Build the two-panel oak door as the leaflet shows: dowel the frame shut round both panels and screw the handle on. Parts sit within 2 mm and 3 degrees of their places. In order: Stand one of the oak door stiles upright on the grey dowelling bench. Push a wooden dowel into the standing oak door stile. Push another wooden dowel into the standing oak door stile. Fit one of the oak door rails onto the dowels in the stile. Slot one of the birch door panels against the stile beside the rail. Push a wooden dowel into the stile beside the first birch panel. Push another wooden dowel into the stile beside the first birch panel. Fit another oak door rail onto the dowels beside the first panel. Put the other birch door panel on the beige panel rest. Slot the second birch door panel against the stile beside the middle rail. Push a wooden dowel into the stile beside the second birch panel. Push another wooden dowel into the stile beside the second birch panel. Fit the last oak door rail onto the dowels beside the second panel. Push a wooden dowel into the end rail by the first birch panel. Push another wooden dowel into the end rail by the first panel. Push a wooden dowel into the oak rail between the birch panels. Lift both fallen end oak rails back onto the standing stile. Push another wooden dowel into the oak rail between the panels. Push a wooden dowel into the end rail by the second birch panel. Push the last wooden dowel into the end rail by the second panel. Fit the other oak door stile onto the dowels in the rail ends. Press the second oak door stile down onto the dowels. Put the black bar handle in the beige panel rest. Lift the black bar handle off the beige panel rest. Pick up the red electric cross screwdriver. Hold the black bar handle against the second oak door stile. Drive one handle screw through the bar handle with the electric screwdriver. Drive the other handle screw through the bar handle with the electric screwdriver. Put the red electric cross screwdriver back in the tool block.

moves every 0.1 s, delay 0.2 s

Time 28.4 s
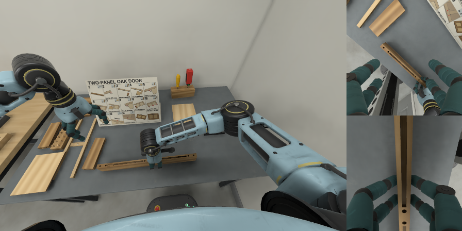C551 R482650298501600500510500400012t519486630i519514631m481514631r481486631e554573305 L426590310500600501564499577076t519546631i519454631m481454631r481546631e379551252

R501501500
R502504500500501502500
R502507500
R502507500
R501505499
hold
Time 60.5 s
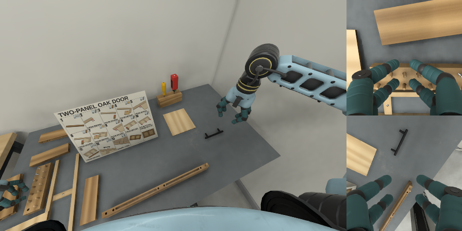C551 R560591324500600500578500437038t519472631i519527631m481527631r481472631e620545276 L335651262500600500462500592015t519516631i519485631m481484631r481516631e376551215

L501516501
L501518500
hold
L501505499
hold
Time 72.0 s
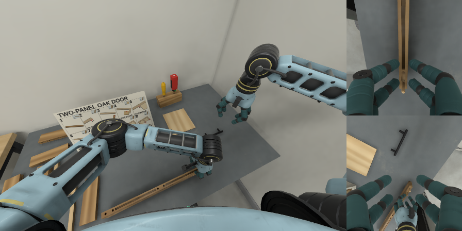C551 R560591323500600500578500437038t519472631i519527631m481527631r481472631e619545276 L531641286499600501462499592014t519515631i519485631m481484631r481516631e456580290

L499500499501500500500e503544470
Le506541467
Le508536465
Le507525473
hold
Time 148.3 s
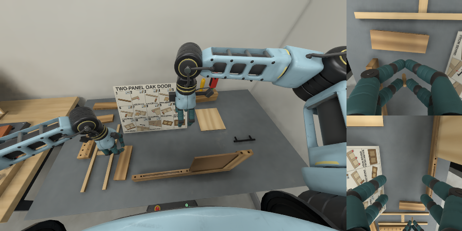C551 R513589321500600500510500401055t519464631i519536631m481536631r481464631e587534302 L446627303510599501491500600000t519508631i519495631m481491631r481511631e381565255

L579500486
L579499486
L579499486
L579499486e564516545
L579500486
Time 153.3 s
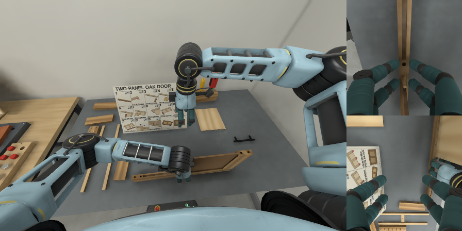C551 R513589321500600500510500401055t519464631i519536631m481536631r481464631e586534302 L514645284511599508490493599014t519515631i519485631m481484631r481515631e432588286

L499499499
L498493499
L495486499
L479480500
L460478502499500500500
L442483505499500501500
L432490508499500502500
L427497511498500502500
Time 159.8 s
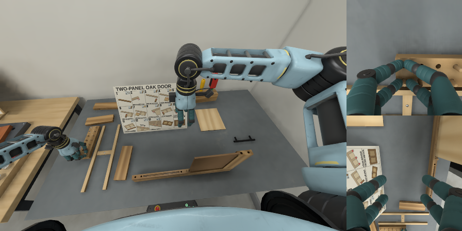C551 R513590321500600500510500401055t519464631i519536631m481536631r481464631e587534302 L376657309500600500490500600000t519506630i519492629m481490631r481511631e377562243

L505483499
L526480496t500500501i500501500m500504499r500495499
L551480493
L570482490i500501500r500495498
L578483489t500498499i500502499m500503499r500497499
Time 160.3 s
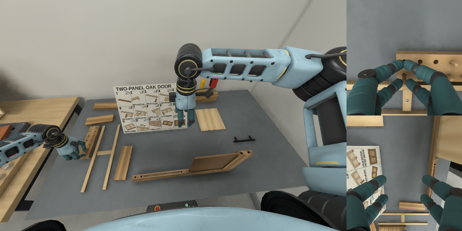C551 R513590321500600500510500401055t519464631i519536631m481536631r481464631e587534302 L378653309500600500490500600000t519506630i519493630m481490631r481510631e377561241

L580484488t500495498i500507497m500508497r500493497
L580484488t500495498i500508497r500492497
L580484489t500499499i500502499m500503499r500498499e505507522
L580483489r500498499e508509529
L579483489t500498500i500502499e512511536
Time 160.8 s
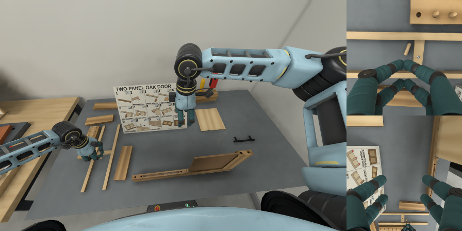C551 R513590321500600500510500401055t519464631i519536631m481536631r481464631e587534302 L408646305499600501490499600000t519505630i519493630m481494630r481506630e376561242

L579483489t500498500r500497499e517513542
L579484488
L579484488
L579484488i500503499
L579484488
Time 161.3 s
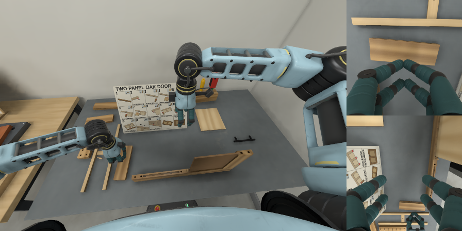C551 R513589321500600500510500401055t519464631i519536631m481536631r481464631e587534302 L445638300499600500490500600000t519505631i519492630m481494630r481507630e384567261

L579484489
L579483489
L579483488e564510546
L578483488
L578484488
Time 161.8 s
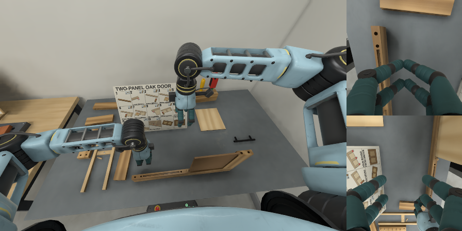C551 R513589321500600500510500401055t519464631i519536631m481536631r481464631e587534302 L478632295499600500490500600000t519505631i519492630m481494630r481507630e407574282

L574485489
L552489491
L528493495
hold
L500499499
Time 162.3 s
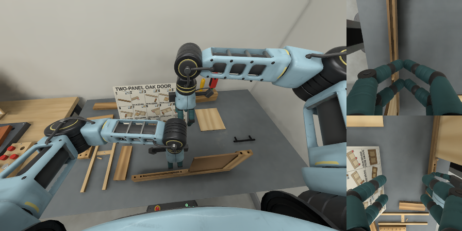C551 R512590321500600500510500401055t519464631i519536631m481536631r481464631e586534302 L506626291499600500490500600000t519505631i519492630m481494630r481507630e431575292

L498500499
hold
L500500499500499500500
hold
Lt500507502i500495502m500494502r500505502
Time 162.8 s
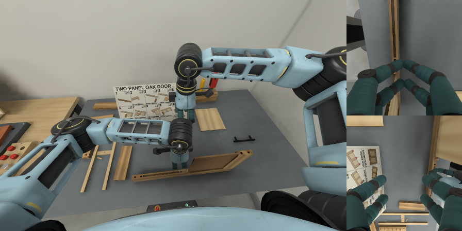C551 R513590321500600500510500401055t519464631i519536631m481536631r481464631e587534302 L508626291500600500490500600000t519505631i519492630m481494630r481507630e432575292

Lt500520505i500479505m500474506r500525506
Lt500541505i500457505m500461505r500547504
Lt500552499i500456502m500451500r500544501
Li500461496m500465496r500537495
Lt500522495i500476495m500475495r500522495
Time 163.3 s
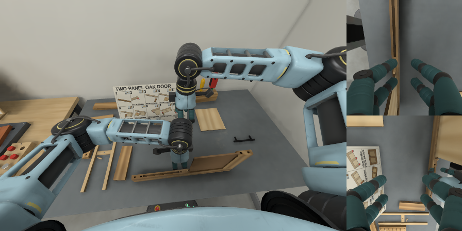C551 R513590321500600500510500401055t519464631i519536631m481536631r481464631e586534302 L508626291500600500489500599035t519526636i519474635m481474636r481528636e432575292

hold
Lm500493498
L497500499500503500500t500495499i500504499m500504499r500496499
L484503501500514500500t500488499i500511499m500511499r500489499
L470506503500528500500m500511500r500489500
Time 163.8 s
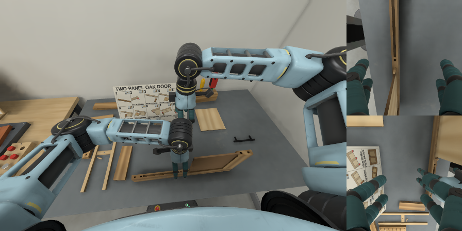C551 R513590321500600500510500401055t519464631i519536631m481536631r481464631e586534302 L508626291500600500489500599111t519566632i519435632m481435632r481565632e432575292

L459509504500537500500t500489500i500511500m500511500r500489500
L455510505500542500500t500488499i500512500m500511500r500488500
L454510505500543500500t500488494i500512496m500511496r500489496
L455510505500543501500t500487488i500511491m500511491r500489491
L456509505500543501500t500484483i500516484m500515484r500484484
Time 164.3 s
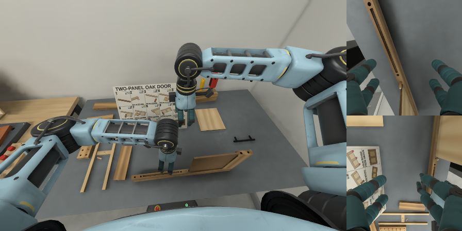C551 R513590321500600500510500401055t519464631i519536631m481536631r481464631e587534302 L494629293500600500533500594078t519547631i519452631m481452631r481548631e416572289

L456510504500543501500t500486486i500515484m500515484r500485484
L455510505500543500500t500490490i500512487m500512487r500488487
L454510505500543500500t500492495i500508491m500509491r500492491
L455509505500543500500t500491497i500508495m500508495r500492495
L455510505500543501500t500491498i500509497m500509497r500491497
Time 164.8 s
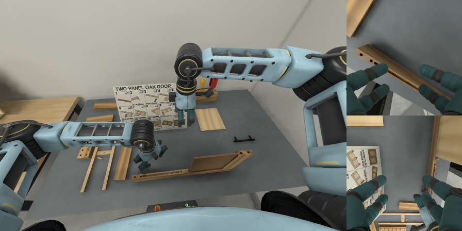C551 R513590321500600500510500401055t519464631i519536631m481536631r481464631e587534302 L477633295500600500579500562039t519527612i519471614m481471614r481529614e403568282

L456510505500543501500t500494500i500509499m500509499r500491499
L456510505500543501500t500497499i500501498m500501498r500499498
L455510504500543501500t500496498i500503497m500503497r500497497
L455509505500543500500t500499499i500501499m500502499r500499499
L455509505500543500500t500498499i500505499m500505499r500495499e482489473
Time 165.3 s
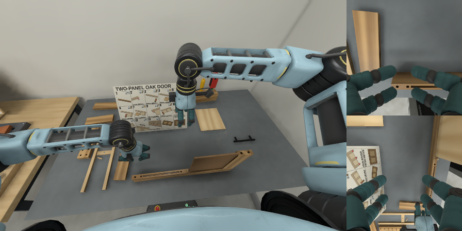C551 R513590321500600500510500401055t519464631i519536631m481536631r481464631e587534302 L458637298500600500600500503018t519516609i519482609m481482609r481518609e390563270

L455509505500543500500i500505499m500505499r500495499e484488474
L456510505500543501500
L456510505500543501500t500502502i500499502m500499502r500501502
L456510505500543501500
L456509505501543500500
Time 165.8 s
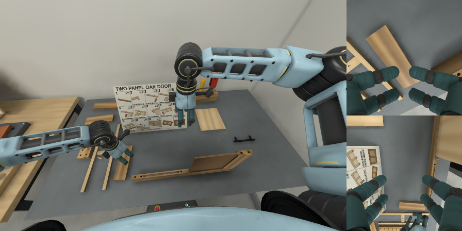C551 R513589321500600500510500401055t519464631i519536631m481536631r481464631e587534302 L439641300500600500583499444011t519514607i519486607m481486607r481514607e382559258

L456510505501543500500
L455510505500543501500
L456510505500542501500
L459511505500540501500
L465516504500534501500
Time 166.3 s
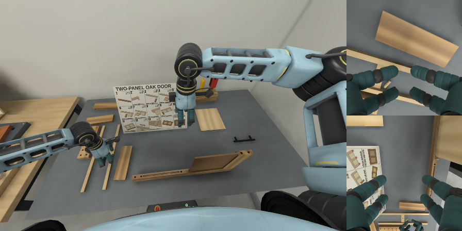C551 R513590321500600500510500401055t519464631i519536631m481536631r481464631e587534302 L420646303500600500533500406015t519516609i519484609m481484609r481516609e378557249

L473521503500527501500
L483528501500517500500
L492532500501510500500
L497524499
L500513499
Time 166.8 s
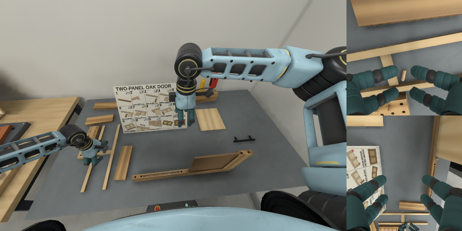C551 R513590321500600500510500401055t519464631i519536631m481536631r481464631e587534302 L406655305500600499486500401015t519516609i519484609m481484609r481516609e378559248

L501503499
hold
hold
hold
L501506498500501500500
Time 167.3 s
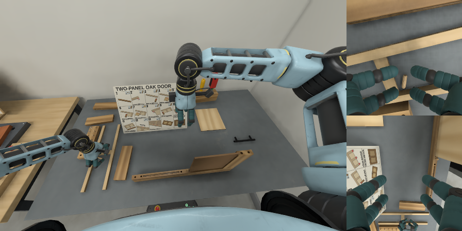C551 R513590321500600500510500401055t519464631i519536631m481536631r481464631e587534302 L405660305500600500484500401015t519516609i519484609m481484609r481516609e378560249

L501514496499503501500
L501519496
L501518496500503500500e504505510
L501513497
L501508498
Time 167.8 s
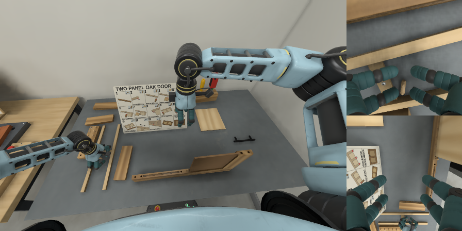C551 R513590321500600500510500401055t519464631i519536631m481536631r481464631e587534302 L405665304500600499481499402015t519516609i519484609m481484609r481516609e379562250

L501504499
L501503499
hold
hold
hold
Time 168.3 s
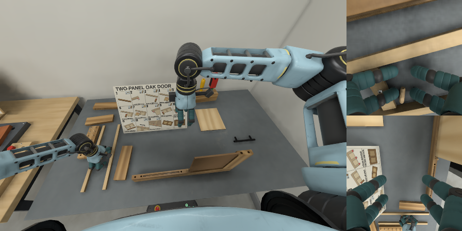C551 R513589321500600500510500401055t519464631i519536631m481536631r481464631e587534302 L405668304500600500480500402015t519516609i519484609m481485609r481516609e380563252

Lt500495500i500505500m500504500r500495500
hold
Lt500495500i500505500m500505500r500495500
Lt500495500i500505500m500505500r500495500
L500499499t500495500i500505500m500505500r500495500
Lt500495500i500505500m500505500r500498500
L500500499t500498500i500503500m500500501r500500501
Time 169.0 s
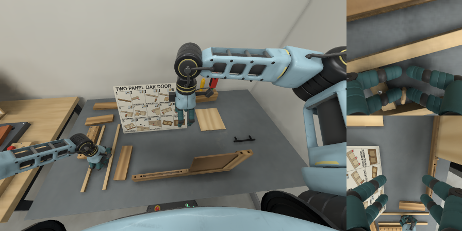C551 R513589321500600500510500401055t519464631i519536631m481536631r481464631e587534302 L405668304500600500480500402001t519508609i519491609m481490609r481510609e380563252

Lt500500499i500501498m500502498r500498498
L501500499t500499498i500503497m500503497r500496497
hold
Li500502498
hold
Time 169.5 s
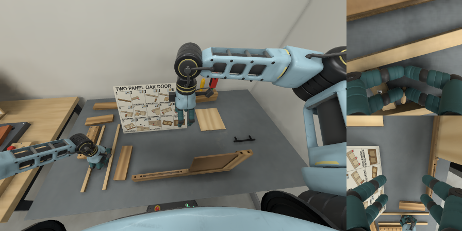C551 R513589321500600500510500401055t519464631i519536631m481536631r481464631e587534302 L405668304500600500480500402000t519506608i519493608m481491609r481509609e380563252

Lt500500499i500500499m500501499r500498499
Lt500501500
Lt500500501
Lt500499500i500501500
Lt500498499i500502499m500503498r500497498
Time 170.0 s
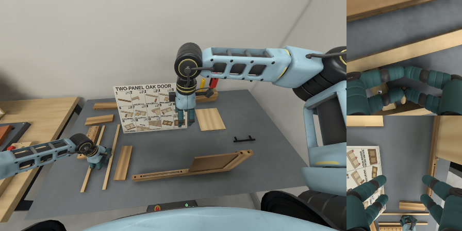C551 R513589321500600500510500401055t519464631i519536631m481536631r481464631e587534302 L405668304500600500480500402000t519507608i519493608m481491608r481508608e380563252

hold
Lt500500499i500501500m500502500r500499500
Lm500501500r500499500
hold
L500501499
Lt500499500i500502499m500502499r500498499
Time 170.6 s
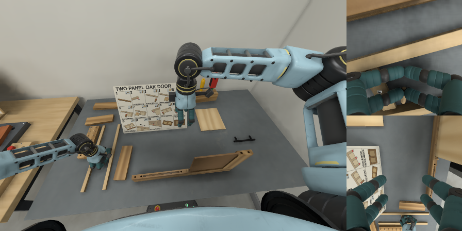C551 R513589321500600500510500401055t519464631i519536631m481536631r481464631e587534302 L405668304500600500480500402000t519507608i519493608m481492608r481508608e380563252

Lt500498499i500502498m500503498r500497498
Lt500499500i500500499m500501499r500499499
L501499499m500501500r500499500
Lt500502500i500498500m500499500r500501500
Lt500506501i500495501m500495501r500505501
Lt500508501i500493501m500493501r500507501
Lt500507501i500493501r500507501
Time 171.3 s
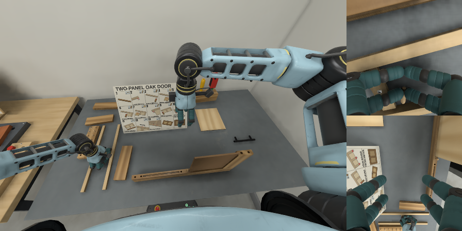C551 R513589321500600500510500401055t519464631i519536631m481536631r481464631e587534302 L405668304500600500480500402001t519509608i519491608m481490608r481509608e380563252

Lr500504501
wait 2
Lt500501500
hold
L501499500
L501498500
Lt500499500
L501498499
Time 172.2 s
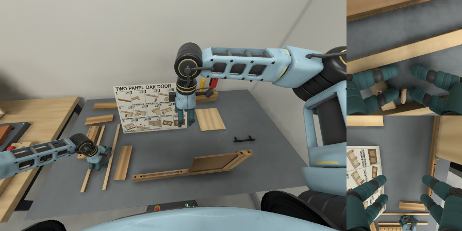C551 R513589321500600500510500401055t519464631i519536631m481536631r481464631e587534302 L405668304500600500480500402015t519516609i519484609m481485609r481515609e380563252

L500498499
hold
hold
L501499499
hold
hold
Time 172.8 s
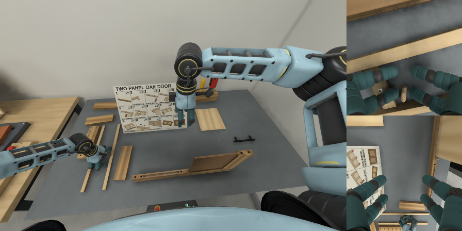C551 R513589321500600500510500401055t519464631i519536631m481536631r481464631e587534302 L405667304500600500480500402014t519515609i519484609m481485609r481515609e379562252

L501498498500501501500
L500498497500502501500
L500500497
L501502498
L501503499
L501503499
L501504499
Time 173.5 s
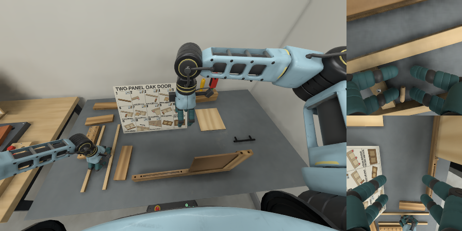C551 R513589321500600500510500401055t519464631i519536631m481536631r481464631e587534302 L405668303499600500478500402014t519515609i519484609m481485609r481515609e379562252

L501504499
L501504499
Lt500501501i500500501
Lm500500501
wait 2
Lt500496501i500504501m500504501r500496501
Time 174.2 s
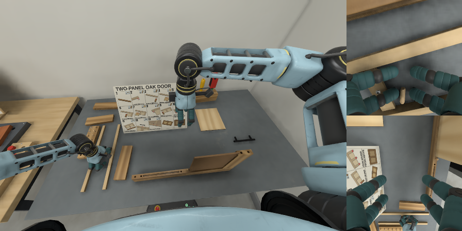C551 R513589321500600500510500401055t519464631i519536631m481536631r481464631e587534302 L405668304499600500478500402014t519515608i519485608m481485608r481515608e379563252

hold
L500504499t500496501i500504501m500504501r500496501
Lt500496501i500504501m500504501r500496501
Lt500496501i500504501m500504501r500496501
Lt500496501i500504501m500504501r500496501
Lt500496501i500504501m500499501r500501501
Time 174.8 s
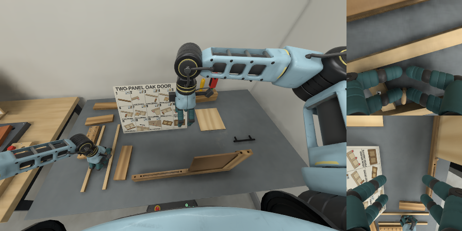C551 R513589321500600500510500401055t519464631i519536631m481536631r481464631e586534302 L405668304499600500478500402002t519509608i519490608m481490608r481510608e379563252

Lt500501500i500500501m500501500r500499500
Lt500500499i500502498m500503498r500497498
Lt500499499m500504498r500496498
hold
Li500502499
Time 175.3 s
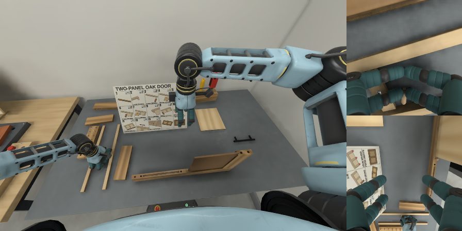C551 R513589321500600500510500401055t519464631i519536631m481536631r481464631e586534302 L405668304499600500478500402000t519506608i519493608m481491608r481509608e379563252

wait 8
L500502499
L500501499
L500500499
L501498499
L501496500
L501494500
L501493499t500499499
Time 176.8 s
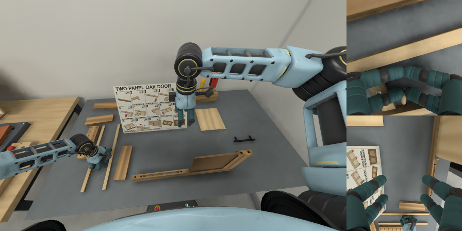C551 R513589321500600500510500401055t519464631i519536631m481536631r481464631e587534302 L405668303499600500478500402000t519506608i519493608m481492608r481509608e380563252

L501493499t500498499i500503498m500503498r500497498
L501494499i500504498m500503498r500496498
Lm500504498
Lt500497498i500505497r500495497
Lt500499500i500502499m500503499r500497499
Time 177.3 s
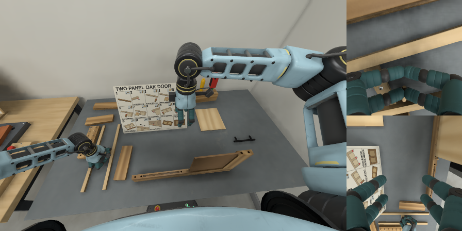C551 R513589321500600500510500401055t519464631i519536631m481536631r481464631e587534302 L405666304499600500478500402000t519506608i519493608m481493608r481507608e379562251

Li500501500m500501500r500499500
Lt500500499m500501499r500499499
Lt500499499i500501499m500502499r500498499
hold
L501498499
L501494499
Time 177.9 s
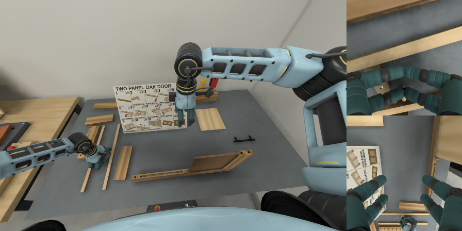C551 R513589321500600500510500401055t519464631i519536631m481536631r481464631e587534302 L405666304499600500478500402000t519506608i519493609m481493609r481507609e379562251

L500490499
L501488499
L501487499
L501488499
L501488499
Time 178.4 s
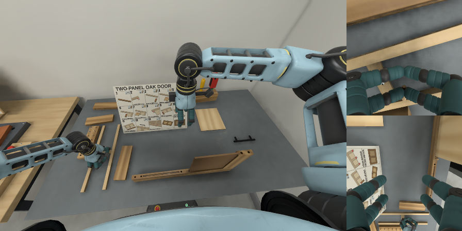C551 R513589321500600500510500401055t519464631i519536631m481536631r481464631e587534302 L405663304499600500478500402000t519506608i519493608m481493609r481507609e379561249

L501488500
L501489500
hold
hold
L501499499
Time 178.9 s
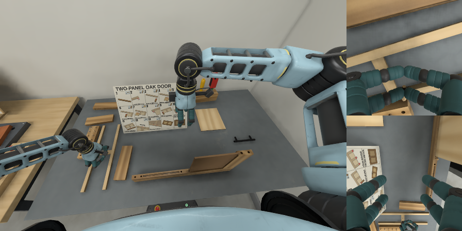C551 R513589321500600500510500401055t519464631i519536631m481536631r481464631e587534302 L405658304499600500478500402000t519506608i519493608m481493609r481507609e378559247

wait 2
R486492510500495500500t500512500i500488500m500488500r500512500 L510494502500487501500
R471485521500491500500 L519488505500473502500
R461481527500488500500t500512500i500488500m500488500r500512500 L526484508500463503500
R462482526500488500500t500512500i500488500m500488500r500513500 L527484509500459503500
R471486519501491501500t500503500i500495499m500495499r500506499 L528483510500458502500
